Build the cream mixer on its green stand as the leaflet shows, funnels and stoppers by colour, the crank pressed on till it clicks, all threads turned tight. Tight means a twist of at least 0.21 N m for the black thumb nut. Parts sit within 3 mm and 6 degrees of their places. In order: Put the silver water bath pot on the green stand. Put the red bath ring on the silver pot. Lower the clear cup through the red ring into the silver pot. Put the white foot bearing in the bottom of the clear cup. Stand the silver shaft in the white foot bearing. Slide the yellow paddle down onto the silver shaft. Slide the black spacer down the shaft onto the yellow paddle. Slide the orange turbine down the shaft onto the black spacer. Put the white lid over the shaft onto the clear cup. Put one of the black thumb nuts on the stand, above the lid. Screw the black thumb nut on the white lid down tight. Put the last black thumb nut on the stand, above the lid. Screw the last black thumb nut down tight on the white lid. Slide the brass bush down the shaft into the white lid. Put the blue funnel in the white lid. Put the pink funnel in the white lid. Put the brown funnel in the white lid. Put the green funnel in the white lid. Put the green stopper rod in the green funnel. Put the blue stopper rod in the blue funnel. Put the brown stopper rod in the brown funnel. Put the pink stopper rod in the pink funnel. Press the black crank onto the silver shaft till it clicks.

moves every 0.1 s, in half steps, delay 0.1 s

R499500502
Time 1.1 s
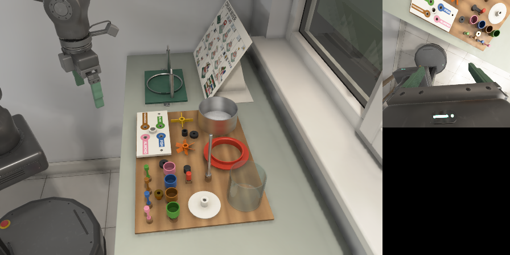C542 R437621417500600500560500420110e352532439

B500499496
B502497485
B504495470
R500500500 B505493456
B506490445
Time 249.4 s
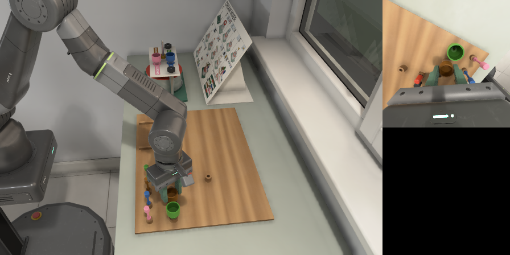C542 R488682383500600501419501441035e428558411

R499456502
R497444507
R493444534
R490454561
R487458585
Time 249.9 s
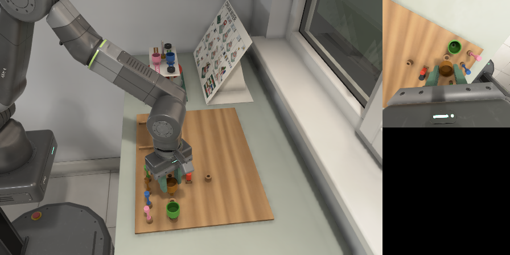C542 R488671386500600501419501441035e422553413

R487460596
R484460602
R486462602
R484462602
R484464602
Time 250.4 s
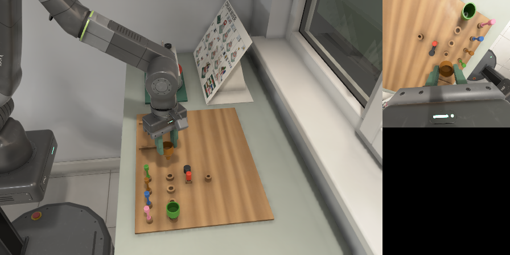C542 R485661411500600500419500441035e412546425

R487462601
R487464601
R484464602
R484464602
R484462602
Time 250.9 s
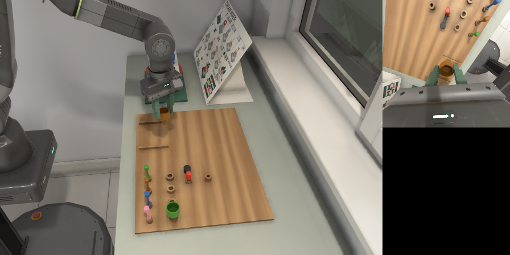C542 R481651438500600500419500441035e404542435

R485464600
R485464600
R487466601
R484466602
R484468602
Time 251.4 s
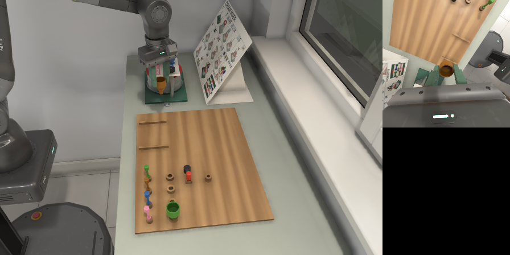C542 R478642466500600500419500441035e398541444

R484468602
R486468602
R484470602
R485470600
R484472602
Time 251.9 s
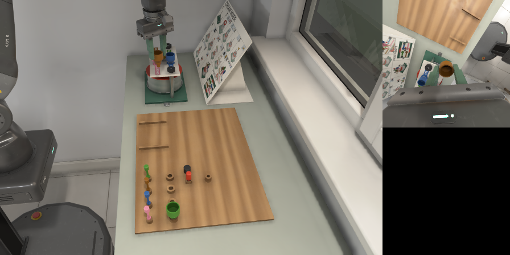C542 R474633494500600500419500441035e397543454

R486476602
R486480602
R486482602
R484490604
R483502599
